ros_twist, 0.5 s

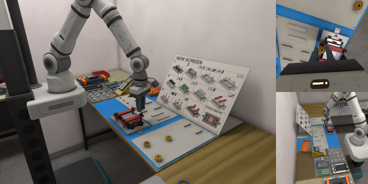R 343 -400 906, 0 0 -100, -93 -36 0, 26. Base. Camera -90 -1068 1305, 49 79 -37, 84 -54 -3

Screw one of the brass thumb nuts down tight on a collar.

twist: {linear: {x: -0.001, y: 0.000, z: -0.018}, angular: {x: 0.00, y: 0.00, z: 0.00}}
gripper: {position: 0.018}
cmd_vel: {linear: {x: 0.000, y: 0.000}, angular: {z: 0.000}}
